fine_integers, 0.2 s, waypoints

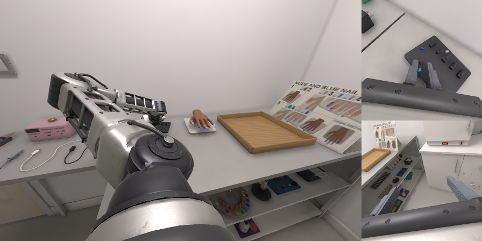R 379 -301 242, 76 49 -42, 55 -84 0, 110. L 11 736 53, -28 66 -70, 92 39 0, 18. Base. Head 78 27. Camera 59 90 396, 19 87 -45, 98 -21 0
37888,-30075,24165,-23189,-6900,-14780,11000,1057,73568,5307,-13291,-20177,-5610,1800,0,0,0,13603,4707

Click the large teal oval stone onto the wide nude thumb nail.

37905,-30083,24164,-23185,-6900,-14784,11000,799,73552,5026,-14317,-19224,-6287,1800,10,-1,0,13602,4708
